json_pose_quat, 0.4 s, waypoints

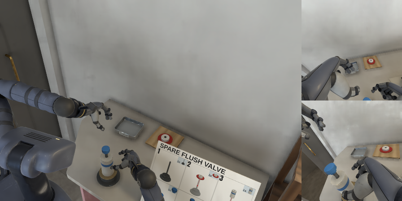R 424 37 147, -21 82 -53, 97 24 0, 45, tips 15 6 125, 15 88 126, 6 44 74, -10 40 66, -22 39 60. L 450 114 314, 22 -34 -92, -95 -28 -12, 46, tips 15 -16 124, 24 -77 125, 6 -77 125, -10 -40 66, -21 -39 60. Base. Camera -128 -455 1078, 67 41 -63, 55 -84 4
{"right": {"position": [0.424, 0.037, 0.147], "rotation": [0.382, -0.538, -0.690, -0.299], "gripper": 0.045, "thumb": [0.015, 0.006, 0.125], "index": [0.015, 0.088, 0.126], "middle": [0.006, 0.044, 0.074], "ring": [-0.010, 0.040, 0.066], "little": [-0.022, 0.039, 0.060]}, "left": {"position": [0.450, 0.114, 0.314], "rotation": [0.070, 0.776, -0.597, 0.193], "gripper": 0.046, "thumb": [0.015, -0.016, 0.124], "index": [0.024, -0.077, 0.125], "middle": [0.006, -0.077, 0.125], "ring": [-0.010, -0.040, 0.066], "little": [-0.021, -0.039, 0.060]}, "base": [0.000, 0.000, 0.000]}

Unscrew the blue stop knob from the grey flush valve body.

{"right": {"middle": [0.007, 0.044, 0.074], "ring": [-0.010, 0.040, 0.067], "little": [-0.021, 0.039, 0.060]}, "left": {"position": [0.407, 0.088, 0.241], "rotation": [0.002, 0.726, -0.688, 0.000], "middle": [0.006, -0.078, 0.125]}}
